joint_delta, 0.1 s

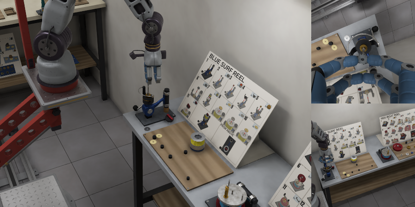R joints 36 17 130 -1 33 -105, 569 -236 181, 0 -1 -100, 34 94 -1, 14, tips 18 -15 131, 18 15 131, -18 5 130, -18 -6 130. Torso joints 481. Base. Camera -119 -1538 1105, 39 72 -58, 88 -47 1

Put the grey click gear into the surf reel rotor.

R499508504503487502487t500507496i500489494m500492495r500508495 B500500500
